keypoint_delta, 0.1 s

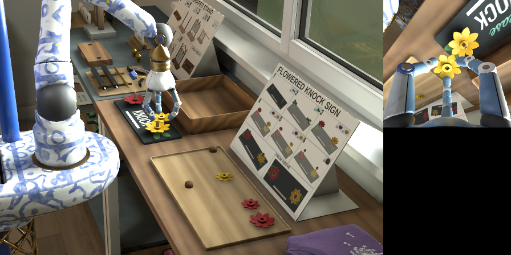R -81 830 1715, 1 100 -1, 76 0 65, 45, tips 0 -29 146, 27 14 146, -28 15 147. Base. Camera 930, 1 46 89, 100 -2 0

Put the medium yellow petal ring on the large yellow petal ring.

R488511538509501513488500492t500503499i494498498m508496497
